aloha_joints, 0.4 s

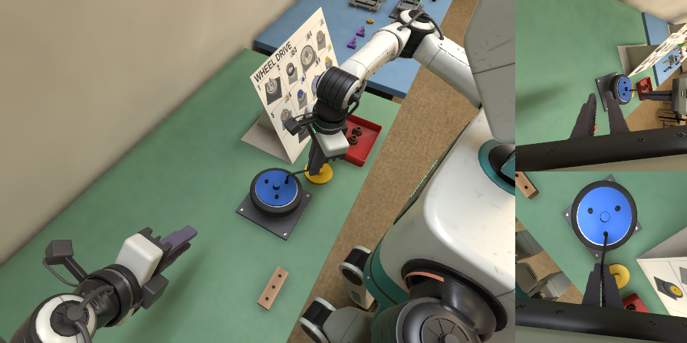R joints 94 18 -85 111 -85 95 35, 358 -20 128, 2 -1 -100, 85 -53 2, 4. L joints 93 93 -83 105 -48 74 16, 411 329 212, 24 -69 -69, 0 -71 71, 20. Torso joints 334. Base. Camera 173 391 730, 39 -42 -82, -74 -68 0
[1.619, 1.620, -1.455, 1.837, -0.833, 1.293, 0.280, 0.15, 1.641, 0.309, -1.484, 1.933, -1.489, 1.660, 0.617, 0.03, 0.334, 0.000, 0.000, 0.000]

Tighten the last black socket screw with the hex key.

[1.619, 1.623, -1.455, 1.837, -0.831, 1.293, 0.277, 0.15, 1.649, 0.232, -1.490, 1.937, -1.465, 1.632, 1.133, 0.00, 0.334, 0.000, 0.000, 0.000]
